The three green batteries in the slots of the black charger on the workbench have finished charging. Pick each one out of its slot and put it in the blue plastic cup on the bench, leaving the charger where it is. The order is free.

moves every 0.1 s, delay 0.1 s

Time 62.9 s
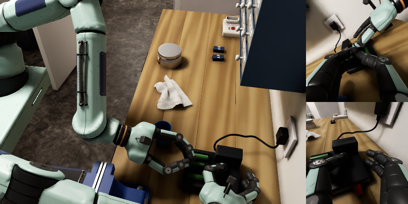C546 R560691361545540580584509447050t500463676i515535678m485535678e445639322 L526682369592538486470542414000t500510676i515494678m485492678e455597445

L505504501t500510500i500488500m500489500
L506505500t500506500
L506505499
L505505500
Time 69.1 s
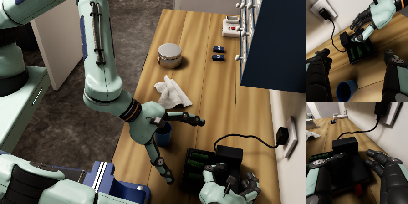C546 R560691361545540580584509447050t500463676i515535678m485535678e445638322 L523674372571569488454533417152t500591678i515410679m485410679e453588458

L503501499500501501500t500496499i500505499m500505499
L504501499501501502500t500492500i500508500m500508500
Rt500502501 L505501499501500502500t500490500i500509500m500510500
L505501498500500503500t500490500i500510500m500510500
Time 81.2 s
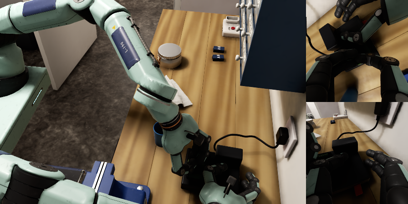C546 R560691361545540579584509447050t500463677i515535678m485535678e445639322 L533687369541591491441519421000t500508656i515493658m485488659e460606450

Rt500501499 Lt500500501i500500501
L501500500500500499500
L500494500499500496500t500505501i500496500m500496501
Rt500502500 L497488501498500492500t500512502i500489501m500490502
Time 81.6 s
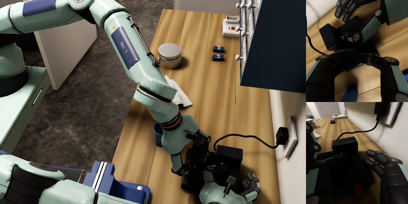C546 R560691361545540579584509447050t500463676i515535678m485535678e445639322 L533687369542590491441519421000t500508657i515493659m485489658e460606450

L491482504498500488500t500518503i500484501m500486501e494477517
Rt500502501 L485481505497500486500t500515502i500484501
L485485505497500487500m500493500
L487493504497500491500t500503500i500495500
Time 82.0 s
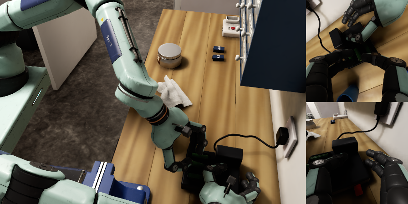C546 R560691361545540579584509447050t500463676i515535678m485535678e445639322 L530680370556582488445526420023t500524659i515479660m485477660e458597456

L492498502498500495500t500501499
Lt500500499
hold
hold
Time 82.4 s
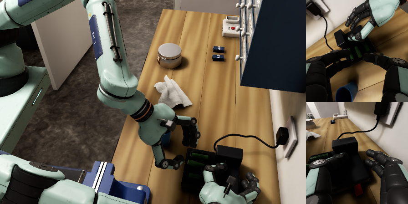C546 R560691361545540579584509447050t500463677i515535678m485535678e445639322 L526678371563576486448528420030t500527659i515475660m485475660e455592459

hold
Lt500506506i500494506m500494506
Lt500524518i500475517m500475517
Rt500502500 Lt500545520i500451519m500452519
Lt500554511i500446511m500446511
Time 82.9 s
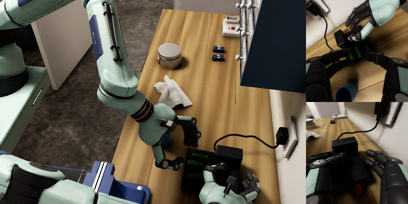C546 R560691361545540579584509447050t500463677i515535678m485535678e445639322 L526678371563576486447528420045t500535666i515467668m485467667e455592459

Lt500541502i500464503m500464503
Li500484499
Lt500508498i500491498m500491498
hold
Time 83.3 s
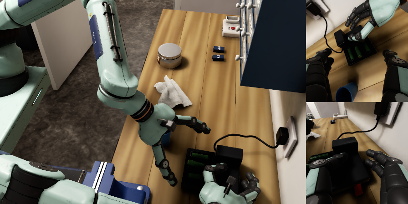C546 R560691361545540579584509447050t500463677i515535678m485535678e445639322 L526678371563576486447528420152t500590678i515415679m485415679e455592459

Lt500500499i500499499m500499499
Lt500496500i500505500m500505500
L501501500500500499500t500493500i500509500m500509500
L501501500499500497500t500490500i500510500m500510500
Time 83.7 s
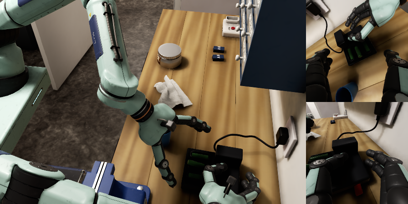C546 R560691361545540579584509447050t500463677i515535678m485535678e445639322 L526678371563576486447528420152t500590677i515413678m485413678e455592459

L501501500499500496500t500489500i500510500m500511500
L501501500499500497500t500491500i500510500m500511500
L501501499499500497500t500493500i500510500m500511500
L501502499499500496500t500494499i500511499m500511499
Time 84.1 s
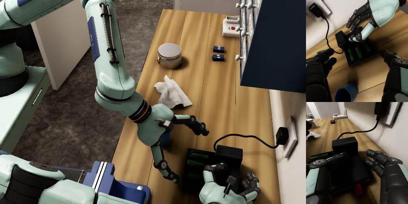C546 R560691361545540579584509447050t500463677i515535678m485535678e445639322 L526678371567573485449530419128t500577677i515426679m485427678e455591459

L501502499499500496500t500494499i500511499m500511499
L502501500499500497500t500493500i500511500m500511500
L502501500499500497500t500492500i500511500m500511500
L501501500499500496500t500491500i500511500m500511500
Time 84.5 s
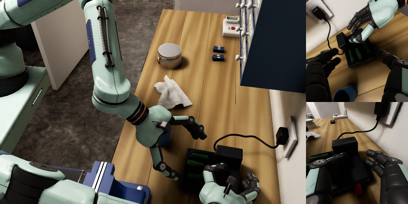C546 R560691361545540579584509447050t500463677i515535678m485535678e445639322 L526678371570569484450531419107t500569677i515439678m485440678e455591459

L501502500500500496500t500491500i500511500m500512500
L501501500500500496500t500491500i500511500m500512500
L501502500499500497500t500491500i500512500m500512500
L501502500499500497500t500491500i500512500m500512500
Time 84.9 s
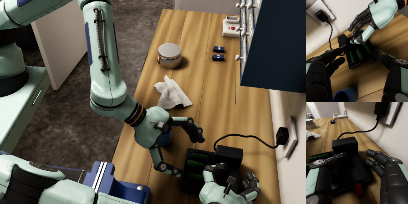C546 R560691361545540579584509447050t500463677i515535678m485535678e445639322 L526678371574565483452534419084t500559677i515452678m485454678e455591458

L502502500499500497500t500491500i500512500m500512500
L501501499499500496500t500490500i500512500m500512500
L501501499499500496500t500489500i500512500m500512500
L501501499499500496500t500489500i500512500m500511500
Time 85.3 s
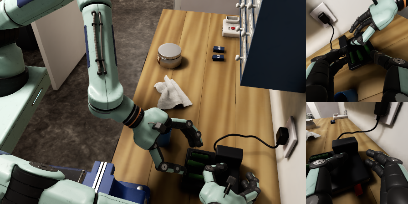C546 R560691361545540580584509447050t500463677i515535678m485535678e445639322 L527678371577561482454535418058t500548677i515466678m485468678e455591458

L501501500499500497500t500488500i500512500m500510500
L501502500499500497500t500488500i500505500m500505500
L501502500499500496500t500488500i500505500m500504500
L501501499499500496500t500489500
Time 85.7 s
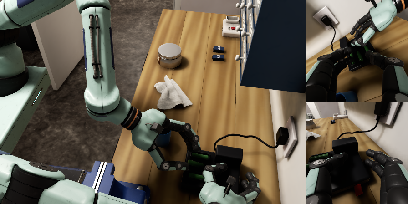C546 R560691361545540579584509447050t500463677i515535678m485535678e445639322 L527678371580557481456536418032t500534677i515479678m485479678e455592457

Rt500502501 L501501499499500496500t500496500i500501500m500501500
L501502499499500497500t500495498i500505499m500505499
L501502500499500497500t500498500i500501500m500501500
Rt500502500 L502501500499500496500t500496500
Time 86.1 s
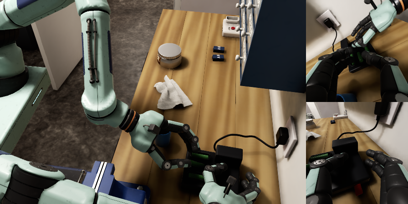C546 R560691361545540580584509447050t500463677i515535678m485535678e445639322 L527678370583552481458537417021t500524676i515481678m485481678e455592456

L502501500500500496500t500495499i500503499m500503499
L501502500499500496500t500500501i500499500m500499500
L501502499499500497500t500499500
L501502500499500497500
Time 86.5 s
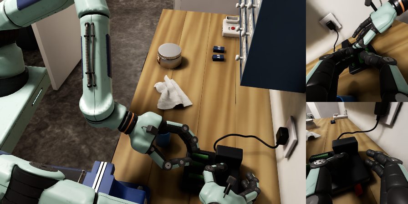C546 R560691361545540580584509447050t500463677i515535678m485535678e445639322 L527678370586547480460538417014t500520676i515483677m485484677e455593455

L502501500499500496500t500499500
L501501500499500496500
Rt500501499 L501501499499500496500
L501502499499500497500
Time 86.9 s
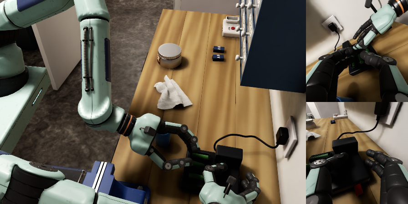C546 R560691361545540580584509447050t500463677i515535678m485535678e445639322 L527678370589542479462539416016t500520676i515482678m485482678e456594453

L502502500499500497500
L502502500500499498500
L501504499
L501504499
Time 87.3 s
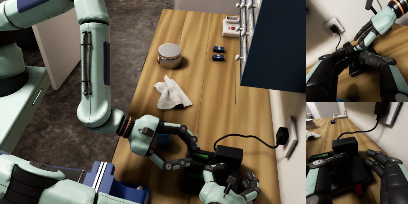C546 R560691361545540579584509447050t500463676i515535678m485535678e445639322 L528679370590538479464540416015t500520677i515482678m485482678e456595452

L501505500
L501505500
Rt500502501 L501505500501500501500
L502505499
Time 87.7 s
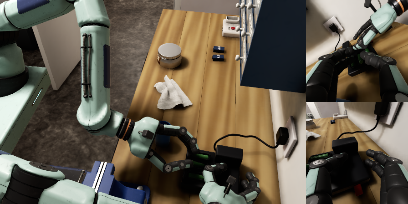C546 R560691361545540579584509447050t500463676i515535678m485535678e445638322 L527680370590538480464540416015t500520677i515482678m485482678e456596451

L501505499
L501505500
L501504500
hold
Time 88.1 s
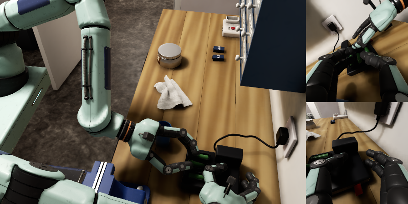C546 R560691361545540579584509447050t500463677i515535678m485535678e445638322 L527682370590538480464541416015t500520677i515482678m485482678e456597450

hold
hold
hold
Rt500502500 L501505499500498500500
L501509498499496500500
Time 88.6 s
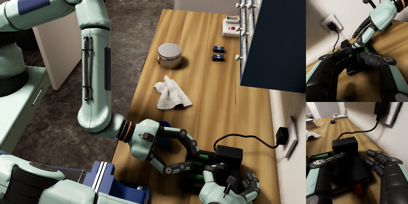C546 R560691361545540579584509447050t500463677i515535678m485535678e445639322 L528683370590538480464541416015t500520677i515482678m485482678e457598450

L501510498500497500500
L501507499
L501505500500499500500
L501505500t500499500i500501500m500500501
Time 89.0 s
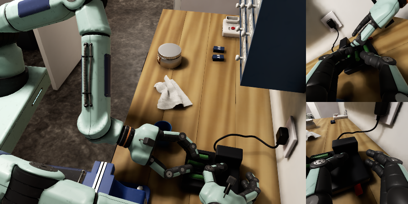C546 R560691361545540580584509447050t500463677i515535678m485535678e445639322 L528685369591538484468540414015t500520676i515482678m485482678e457600447

Lt500496500i500504500m500504500
L501504500m500504500
L501504500t500497501i500504501m500505500
Lt500497501i500504500m500499500
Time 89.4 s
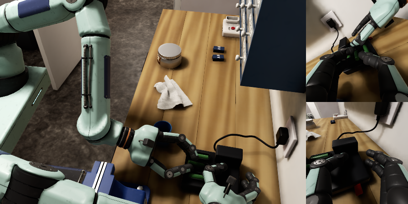C546 R560691361545540579584509447050t500463677i515535678m485535678e445639322 L527686369591538484468540414008t500515676i515485678m485484678e457601446

L502503500t500502501i500505500
Rt500501499 L502503500t500502500i500506500
Li500505500
Lt500498499i500501499m500502499
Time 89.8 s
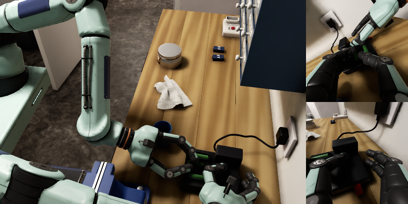C546 R560691361545540579584509447050t500463676i515535678m485535678e445639322 L527686369591538484468540414005t500514676i515490678m485483678e457601446

Lt500494498i500502498m500505498
Lt500490496i500505497m500509497
Rt500502501 Lt500490496i500506497m500510497
Lt500495499i500502499m500507498
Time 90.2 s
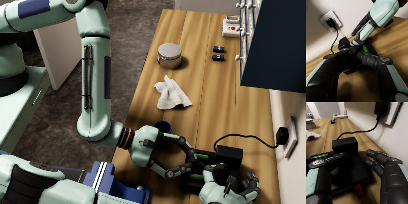C546 R560691361545540579584509447050t500463676i515535678m485535678e445639322 L528686369591538484468540414000t500511675i515494676m485483678e457601446

Lt500500501i500497501m500506498
Li500497501
Lt500499500
L501499500t500498499
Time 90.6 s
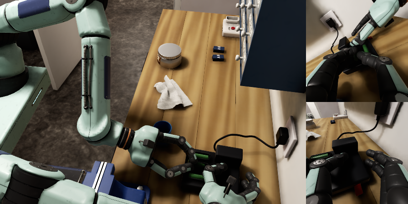C546 R560691361545540579584509447050t500463677i515535678m485535678e445639322 L528686369591538484468540414000t500511676i515493676m485483678e457601446

L501498500t500497499i500501500m500507498
L502497500t500498499i500500501m500506498
L502496500t500497498i500501500
L502496500t500495498m500506498
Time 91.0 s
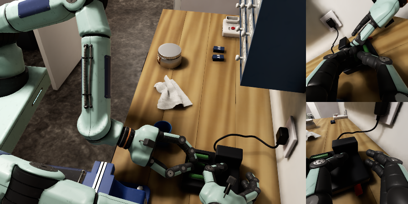C546 R560691361545540580584509447050t500463677i515535678m485535678e445639322 L528686369591538484468540414001t500512676i515493677m485484678e457601446

L502497499500501499500t500493497i500502498m500507497
Li500503498m500507497
L501499500500500500500t500492496i500503499m500508497
Lt500491496
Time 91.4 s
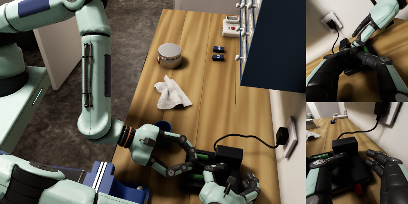C546 R560691361545540580584509447050t500463677i515535678m485535678e445639322 L528685369591538483468540414000t500511676i515495675m485484678e457600447

Li500502500m500509497
L501499500i500502499
L501497500
L502495500t500491496
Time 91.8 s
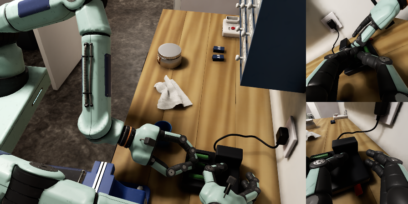C546 R560691361545540580584509447050t500463677i515535678m485535678e445639322 L528685369591538484468540414000t500511675i515496675m485484678e457600447

L502494499
L501493499
L500493500
L500495501500500500500t500495498i500499500m500508497
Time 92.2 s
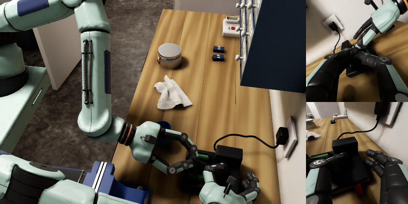C546 R560691361545540580584509447050t500463677i515535678m485535678e445639322 L529681369591538484468540414000t500510675i515496675m485484678e456599447

Lt500498500i500497502m500505498
hold
hold
Lm500506498
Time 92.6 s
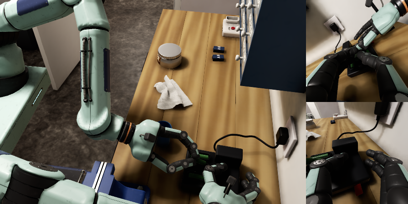C546 R560691361545540580584509447050t500463677i515535678m485535678e445639322 L529680369591538484468540414000t500511676i515494677m485484678e456597448

R502508500 L501500500
R503503499 L500497500
R503494499 L498493500
R504482500 L496490501
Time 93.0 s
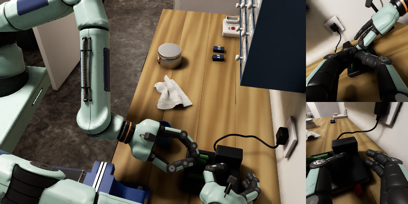C546 R560691361545541579585509447051t500462677i515535678m485535678e445638322 L528679369591538484468540414000t500511676i515494677m485484678e456597448

R503476499t500504500i500496500m500497501 L493488502500500502500
R499482498t500504500i500495500m500496501 L492488503501500506500
R497491494499500499500i500496500m500495500 L492488507502500511500
R495496489498500499500t500505499i500497499m500497499 L490487511503500516500
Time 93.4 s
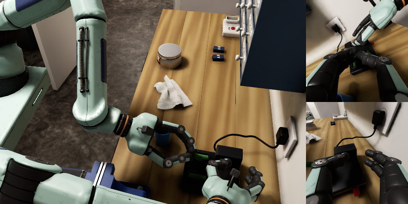C546 R561684360546542578585507447043t500467677i515532678m485533679e445633322 L526675370589543484466539415000t500511676i515494677m485484678e454593451

R493496487t500501500i500499500 L489485516503500519500t500495498i500502499m500507498
R492496487499500500500m500499500 L489486519503500519500t500493497m500508497
R495498489499500500500 L490490520503500519500t500492497i500503499m500509497
R498498493t500499500 L489492520503500520500t500492497i500503499m500510497
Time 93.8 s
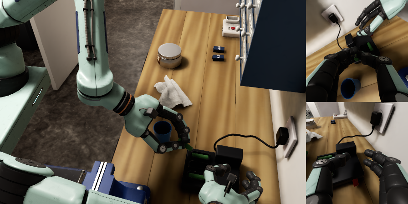C546 R558682355546543577584505447039t500469677i515530678m485531678e442629318 L520670377575565486456532416000t500511676i515495676m485484678e451584462

R500499498499500500500 L489492520504500520500t500491496i500504498m500511496
L489493521504500520500
L489495521503500520500t500491496i500504498m500513495
L489496522503500520500
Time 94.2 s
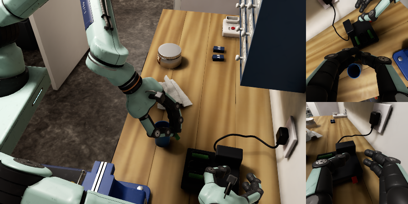C546 R558682354546544577584504447040t500468677i515530678m485530678e442628317 L515667385554584490448523417000t500510676i515496675m485483679e449581471

L489497522504500520500
L488499521504500520500
L489501517503500517500
L492504514503500513500
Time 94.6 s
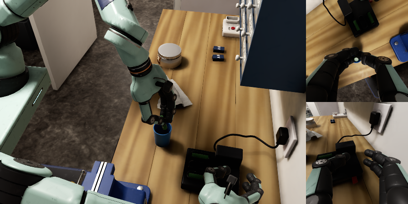C546 R558682354546544577584504447040t500468677i515530678m485530678e442628317 L509666394528596493443511418000t500510676i515497675m485484679e449581476

L496504509502500508500
L498502504501500504500t500495498i500501500m500510496
Lt500498499i500498501m500508497
L500500500
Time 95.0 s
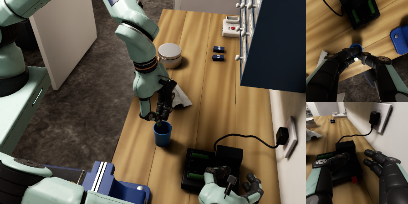C546 R558682354546544577584505447040t500468677i515530678m485530678e442628317 L507667397519598495442507419000t500510676i515496676m485484679e451583477

hold
hold
hold
L499499500
R500500499
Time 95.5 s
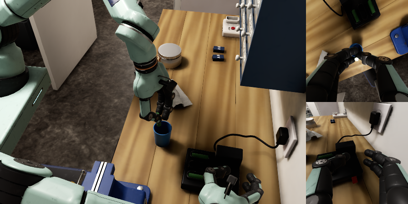C546 R558682354546544577584504447040t500468677i515530678m485530678e442628317 L507667397519598495442507419000t500511676i515495676m485484678e451583476

hold
hold
hold
L500507501
L500515501
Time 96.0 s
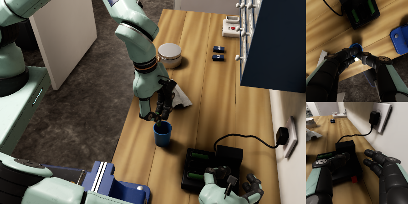C546 R558682353546544577584505447040t500468677i515530678m485530678e442628317 L507667397519598495442507419000t500511676i515495676m485484678e451583476

L500520501
L500519500
L500515500
L500510501t500497499m500505498e504506503
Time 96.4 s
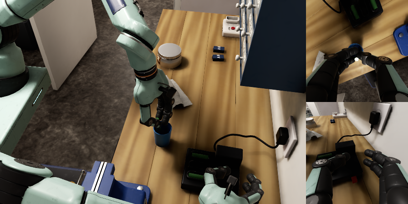C546 R558682353546544577584505447040t500468677i515530678m485530678e442628317 L507674397518598495442507419000t500511676i515495676m485484678e453585476

L499505501t500499500m500502500
Lt500501500m500499500
Li500499500
Li500498500m500499499
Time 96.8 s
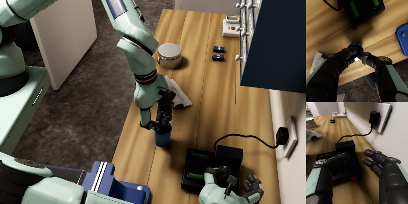C546 R558682353546544577584504447040t500468677i515530678m485530678e442628317 L507677398519598495443507418000t500512676i515495676m485483679e454587477

Lt500501500i500498500
Lt500503500i500496500m500497500
Lt500508500i500491501m500494500
Lt500507500i500490501m500496500
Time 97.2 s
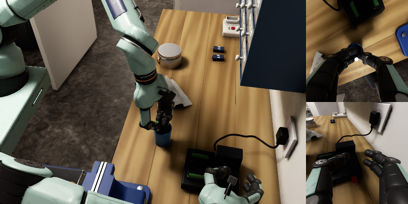C546 R558682353546544577584504447040t500468677i515530678m485530678e442628317 L507677397519598495442507419004t500513676i515493676m485481678e454587477

Li500491501m500499499
Li500495501m500502500
Li500497501
Lm500503500
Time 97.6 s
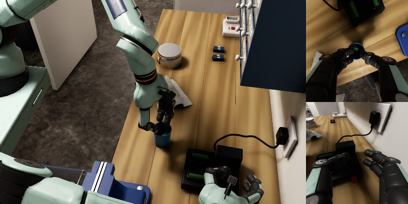C546 R558682353546544577584504447040t500468677i515530678m485530678e442628317 L507677397519598495442507419017t500520676i515482678m485479678e454587477

Lm500502500
hold
L500499500t500502500i500498500m500499500
R500499500 L500495500500503497500
R499498500 L500490499499507494500
R499497500 L500485497499511491500
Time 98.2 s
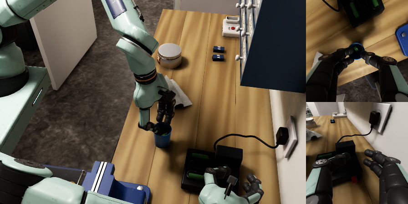C546 R558682353546544577584505447040t500468677i515530678m485530678e442628317 L507676397520598495441508419019t500521676i515480678m485480678e453586477

R499497500500501500500 L502483494499513489500
L504487488499514488500
R499501500 L506493484500514488500
L507497481501514488500
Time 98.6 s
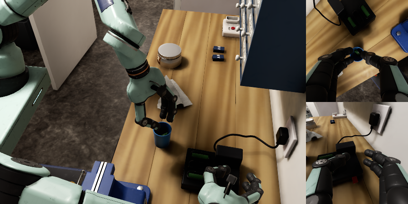C546 R558681353547544577584505446040t500468677i515530678m485530678e441627317 L509670394533594489430517431020t500522676i515480678m485480678e450582480

R500501500 L508499481501514487500e501501495
R500500500 L508501481501513487500
L507502481501513486500
L507501481502513486500
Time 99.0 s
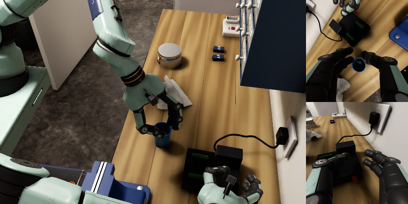C546 R558681353547544576584505446040t500468677i515530678m485530678e441627316 L512669386547587483421532447020t500522676i515480678m485480678e450582477

L506501481503512486500
L507502481503511486500
L507503480504512485500
L508502481504511485500
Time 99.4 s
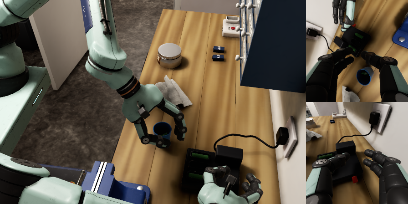C546 R558681353547544576584505446040t500468677i515530678m485530678e441627316 L516670378560577476422550463020t500522676i515480678m485479678e450582472

L508503482505510485500
L507504481505510485500
L507505482505510485500
L506505486504507488500
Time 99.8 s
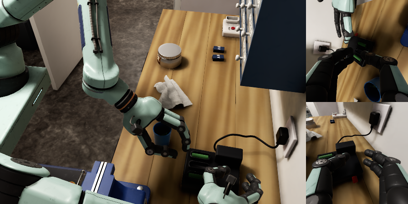C546 R558681353547544576584505446040t500468677i515530678m485530678e441627316 L520671369571564471430568480020t500522676i515480678m485479678e451583465

L504504491503505491500
L501502495
hold
L500500500
